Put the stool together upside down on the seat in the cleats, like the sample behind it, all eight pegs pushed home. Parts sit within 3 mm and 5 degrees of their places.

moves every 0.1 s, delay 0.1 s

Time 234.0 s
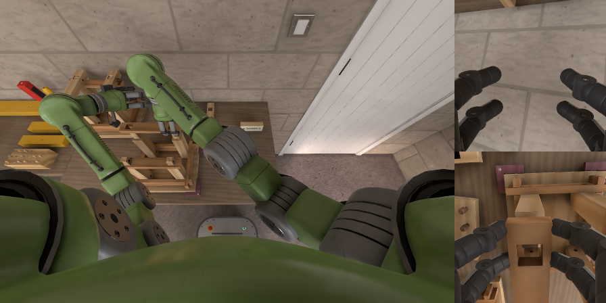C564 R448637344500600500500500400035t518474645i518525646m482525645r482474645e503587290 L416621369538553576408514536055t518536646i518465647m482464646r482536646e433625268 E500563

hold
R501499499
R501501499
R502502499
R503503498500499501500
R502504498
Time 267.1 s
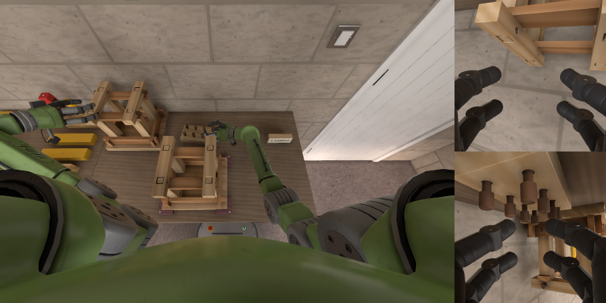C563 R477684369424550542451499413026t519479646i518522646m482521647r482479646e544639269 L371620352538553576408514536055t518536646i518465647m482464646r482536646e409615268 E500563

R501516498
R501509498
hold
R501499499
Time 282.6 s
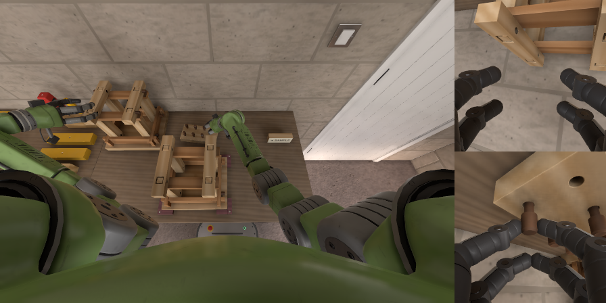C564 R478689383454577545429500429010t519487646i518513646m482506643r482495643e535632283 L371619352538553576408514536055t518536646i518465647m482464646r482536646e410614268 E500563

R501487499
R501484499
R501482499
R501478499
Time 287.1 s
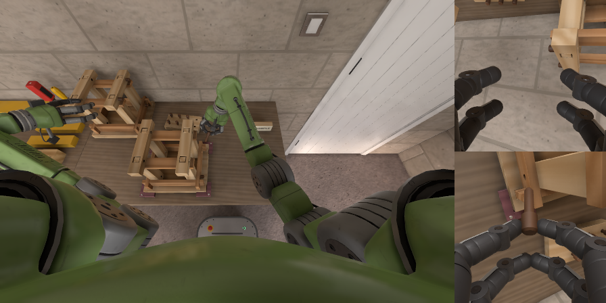C564 R481657354465594499410467528010t519487646i518513646m482506644r482495644e533614285 L371619352538553576408514536055t518536646i518465647m482464646r482536646e410614268 E500563

R504489476478521503500
R504488476478521503500
R504489476478520503500
R504490476478520503500
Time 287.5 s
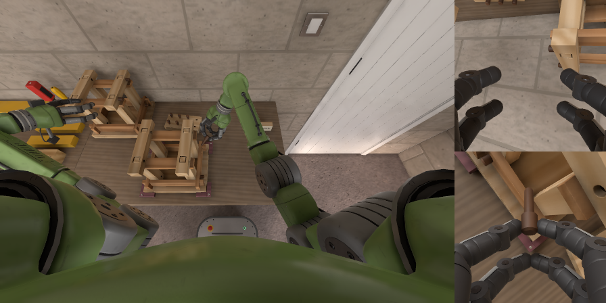C564 R482652343459589482425478562010t519487646i518513646m482506644r482495644e536608283 L371619352538553576408514536055t518536646i518465647m482464646r482536646e410614268 E500563

R504490476478521503500
R504490476479521503500
R505490475479520503500e510498487
R505491475479520503500e510506485
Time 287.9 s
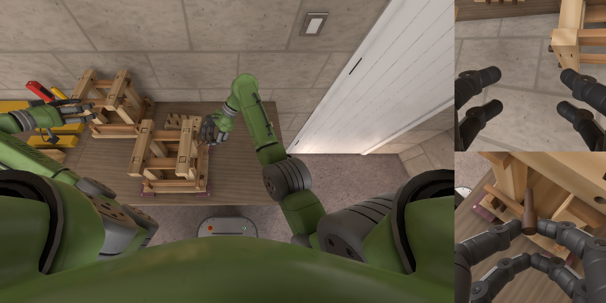C564 R483648333448580471449498586010t519487646i518513646m482506644r482495644e540605277 L371619352538553576408514536055t518536646i518465647m482464646r482536646e410614268 E500563

R505494474479520503500e510513482 Le499500501
R504497472478521503500
R504500471478521503500
R504505469479520503500
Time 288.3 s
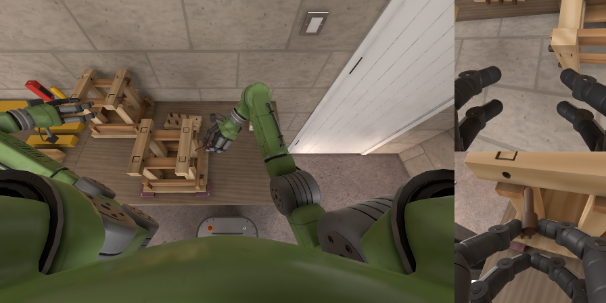C564 R484644322435568466476525594010t519487646i518513646m482506644r482495644e545608267 L371618352538553576408514536055t518536646i518465647m482464646r482536646e409613268 E500563

R502508468480519503500
R495508474484515503500
R489506482489510502500
R491504490
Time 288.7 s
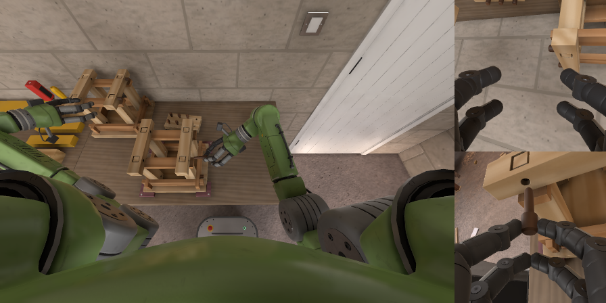C563 R483647312424556468498548588010t519487646i518513646m482506644r482495644e548610256 L371618352538553576408514536055t518536646i518465647m482464646r482536646e409613269 E500563

hold
R501500500500500501500
hold
hold
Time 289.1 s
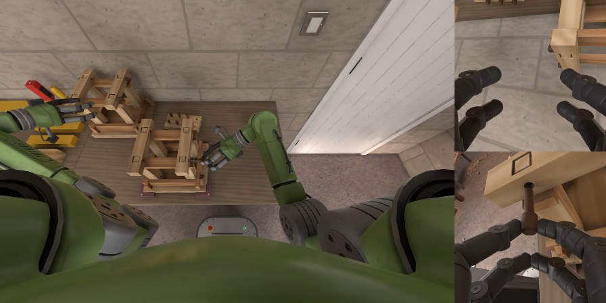C563 R481648310423555468500550586010t519487646i518513646m482506644r482495644e548611255 L371618352538553576408514536055t518536646i518465647m482464646r482536646e409613268 E500563

R502499498e500505499 Le500499500
R502499498500501500500e501506498
R500500499
R498500499
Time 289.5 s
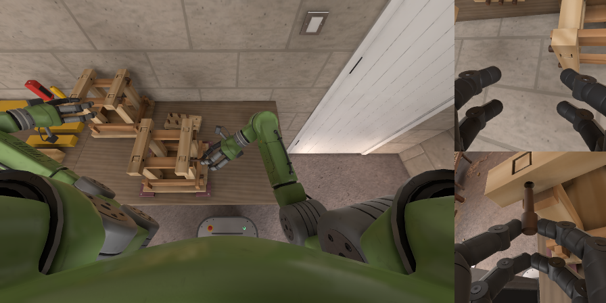C563 R481647310422555469501550586010t519487646i518513646m482506644r482495644e548611255 L371618352538553576408514536055t518536646i518465647m482464646r482536646e409612269 E500563

R497500499
R497499499
R497499499
R497499499
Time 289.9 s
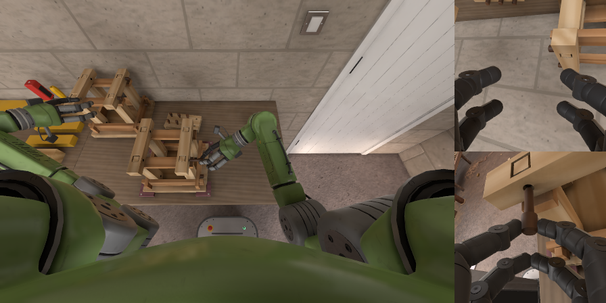C563 R480647310423555468500550586010t519487646i518513646m482506644r482495644e548612255 L371618352538553576408514536055t518536646i518465647m482464646r482536646e409612268 E500563

R497500498
R498500499
R497499499
R496499499
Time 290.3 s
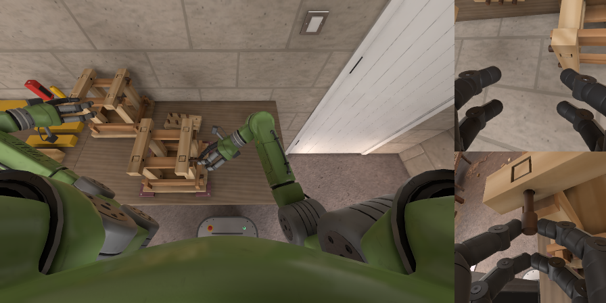C563 R478647310423555468500550586010t519487646i518513646m482506644r482495644e547612255 L371618352538553576408514536055t518536646i518465647m482464646r482536646e409612268 E500563

R495499499
R495499499
R495499499
R496500499
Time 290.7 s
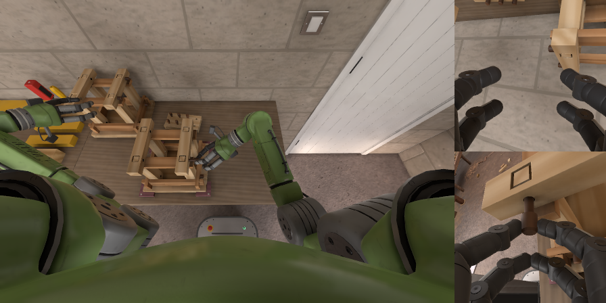C563 R476647310423555468500550586010t519487646i518513646m482506644r482495644e547612256 L371618352538553576408514536055t518536646i518465647m482464646r482536646e409612268 E500563

R496500499
R496500498
R495499498
R495499499
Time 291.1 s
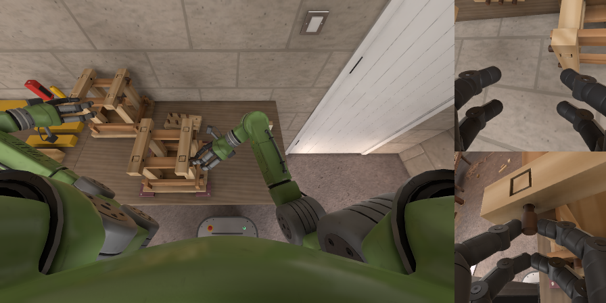C563 R474647310423555468500550586010t519487646i518513646m482506644r482495644e547612256 L371618352538553576408514536055t518536646i518465647m482464646r482536646e409612268 E500563

R495499500
R496499499
R498499499
hold
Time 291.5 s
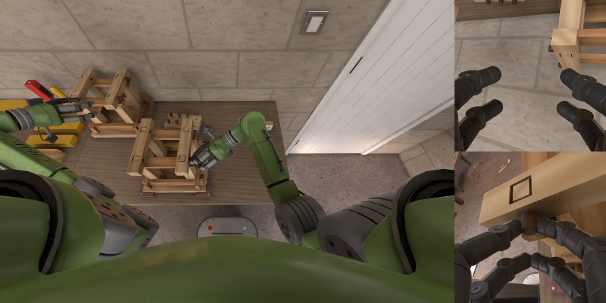C563 R471647310423555468500550586010t518487646i518513646m482506644r482495644e546612257 L371618352538553576408514536055t518536646i518465647m482464646r482536646e409612268 E500563

hold
hold
hold
Rt500509496i500488495m500492496r500508496
Rt500503499i500496499m500497499r500503499
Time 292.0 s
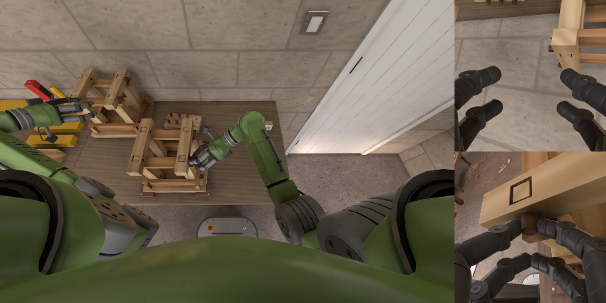C563 R471647310423555468500550586010t518487646i518513646m482506644r482495644e546612257 L371618352538553576408514536055t518536646i518465647m482464646r482536646e409612268 E500563

Rt500499500i500501500m500501500r500499500
Rt500499500i500501500m500501500r500499500
Rt500498500i500502500m500502500r500498500
Rt500498500i500502500m500502500r500498500
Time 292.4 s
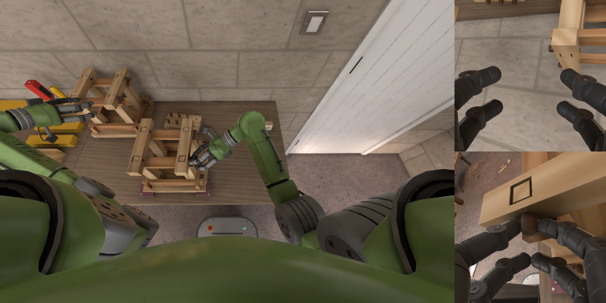C563 R471647310423555468500550586014t518484646i518515646m482508644r482493644e546612257 L371618352538553576408514536055t518536646i518465647m482464646r482536646e409612268 E500563

Rt500494500i500506500m500508501r500492501
Rt500493500i500510500m500512501r500487501
Rt500495500i500511500m500511502r500488501
Ri500511501m500508501r500492501
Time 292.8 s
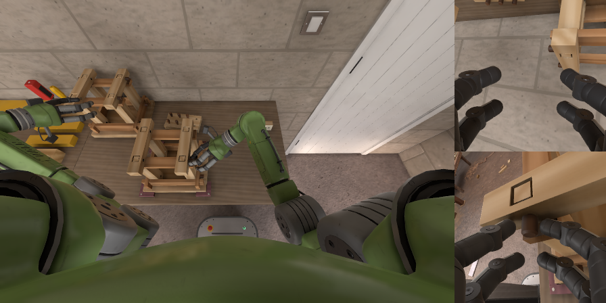C563 R471647310422555469500550586025t518478647i518519645m482518645r482482645e546612257 L371618352538553576408514536055t518536646i518465647m482464646r482536646e409612269 E500563

R502499500i500511501m500504501r500496501
R505493503i500511502m500503501r500497501
R510487507i500510502
R523483510501500500500i500502501
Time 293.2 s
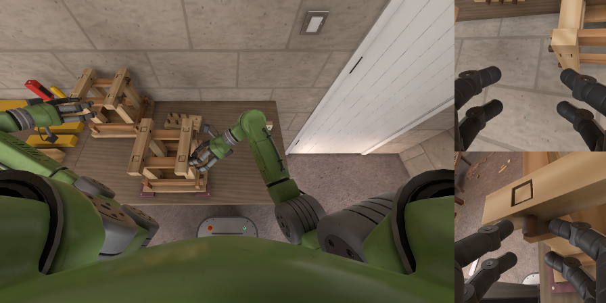C563 R473644312422555469500550586036t518477647i518529647m482522647r482477647e546611258 L371618352538553576408514536055t518536646i518465647m482464646r482536646e409612269 E500563

R536484512502501499500i500495500
R547488516504504496500i500494500
R553491522507506493500i500495500
R556493526509507491500
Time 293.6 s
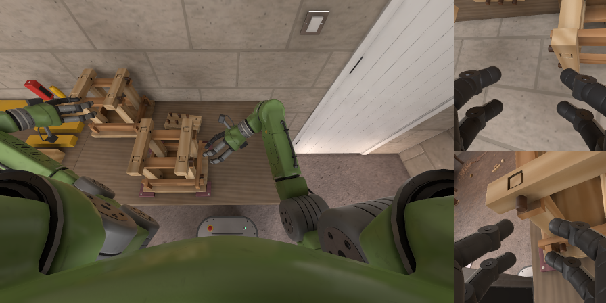C563 R491639319424560476507545589031t518477647i518524647m482523647r482477647e549610258 L371618352538553576408514536055t518536646i518465647m482464646r482536646e409612268 E500563

R556494527510508490500
R556495527510509490500
R555495527510509490500
R555495527510508490500
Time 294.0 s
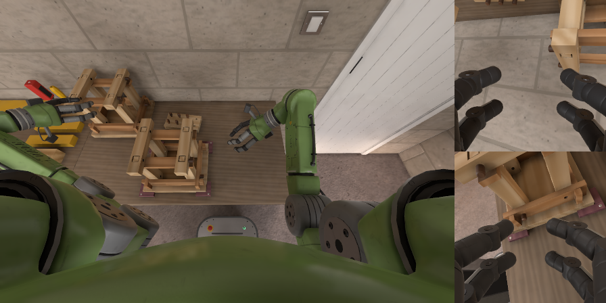C563 R513637331431572494524530592030t518477647i518523647m482523647r482477647e552609260 L371618352538553576408514536055t518536646i518465647m482464646r482536646e409612268 E500563

R556495528511508490500
R557495528511509489500
R556495528510509489500
R556495527510509490500
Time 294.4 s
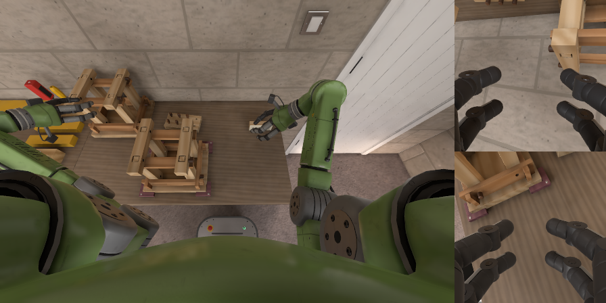C563 R537636344442580513538512592030t518477647i518523647m482523647r482477647e555609264 L371618352538553576408514536055t518536646i518465647m482464646r482536646e409612268 E500563

R556495527511509490500
R556495528511509490500
R556495528511509490500
R555495527510509490500
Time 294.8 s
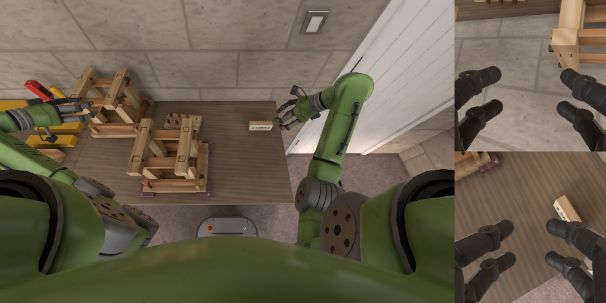C563 R560634356455584531549494587030t518477647i518523647m482523647r482477647e561610270 L371618352538553576408514536055t518536646i518465647m482464646r482536646e409612268 E500563

R553495526510509490500
R546496523509508491500
R539497519508506492500
R530497515507505494500
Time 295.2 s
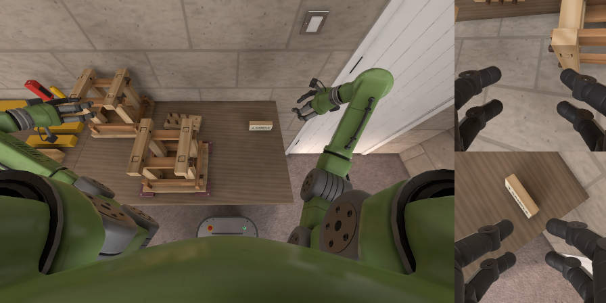C564 R579633366469584545556478580030t518477647i518523647m482523647r482477647e566611275 L371618352538553576408514536055t518536646i518465647m482464646r482536646e409612268 E500563

R523498511505504495500
R513498505503503497500
hold
R501500499
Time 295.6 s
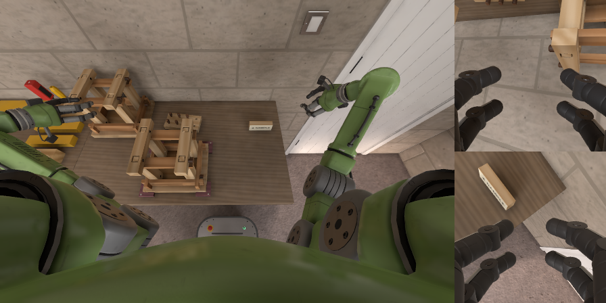C564 R585632370475583550558472576030t518477647i518523647m482523647r482477647e568612276 L371618352538553576408514536055t518536646i518465647m482464646r482536646e409612268 E500563

hold
hold
B500503500
B500510500
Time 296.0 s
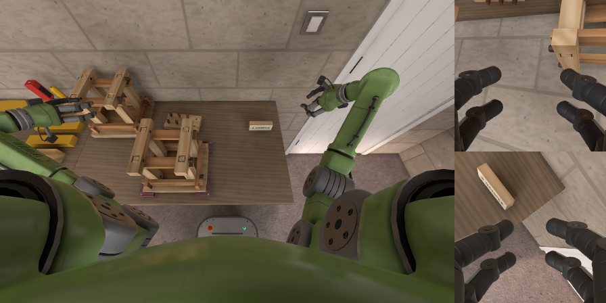C563 R585632370475583550558472576030t518477647i518523647m482523647r482477647e568612276 L371618352538553576408514536055t518536646i518465647m482464646r482536646e409612268 E500563

B500519500
B500526500
B500533500
B500540501
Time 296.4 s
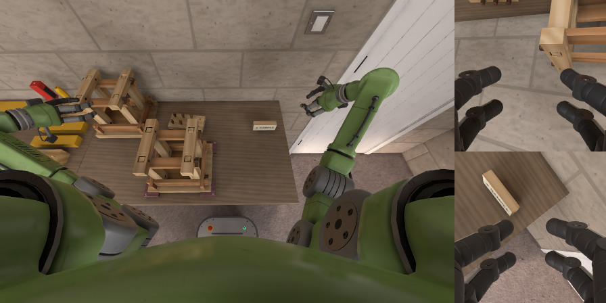C564 R585632370475583550558472576030t518477647i518523647m482523647r482477647e566612276 L370617352538554576408513536055t518536646i518465647m482464646r482536646e408612268 E500563

B500546501
B500550500
B500555500
B500559500
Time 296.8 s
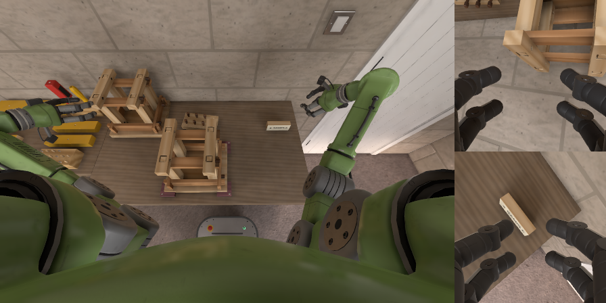C564 R585632370475583550558472576030t518477647i518523647m482523647r482477647e567612276 L370617352538553576408514536055t518536646i518465647m482464646r482536646e409612268 E500563

B500562501
B500563501
B500564501
B500564500
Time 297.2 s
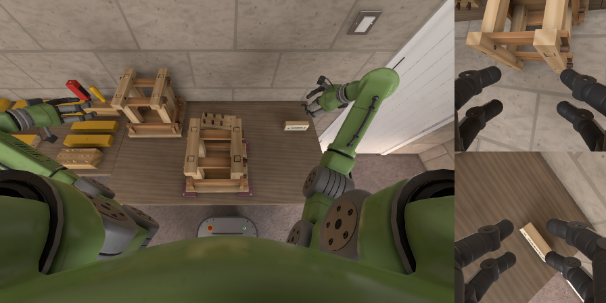C563 R585632370475583550558472576030t518477647i518523647m482523647r482477647e568612276 L371618352538553576408514536055t518536646i518465647m482464646r482536646e409612268 E500563

B500564500
B500562501
B500559501
B500555501
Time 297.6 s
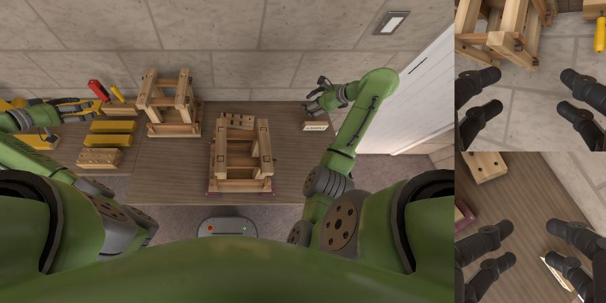C563 R585632370475583550558471576030t518477647i518523647m482523647r482477647e568612276 L371618352538553576408514536055t518536646i518465647m482464646r482536646e410612268 E500563

B500550500
B500545500
R503500499 B500539500
B500532500
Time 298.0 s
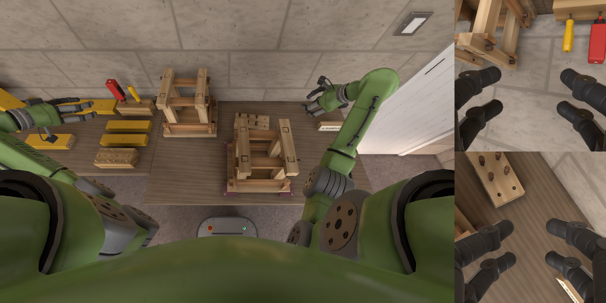C563 R586632370475583550558471576030t518477647i518523647m482523647r482477647e569612276 L371618352538553576408514536055t518536646i518465647m482464646r482536646e410612268 E500563

B500525500
B500518500
B500511501
hold
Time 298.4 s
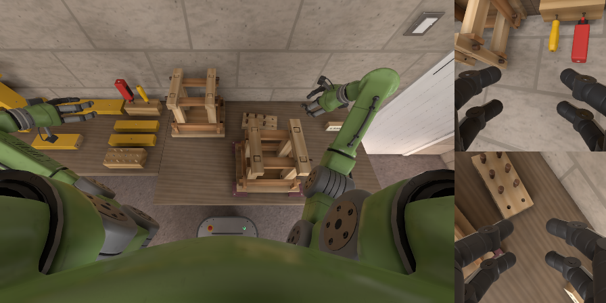C563 R586632370475583550558471576030t518477647i518523647m482523647r482477647e569612277 L371618352538553576408514536055t518536646i518465647m482464646r482536646e410612268 E500563

hold
hold
hold
hold
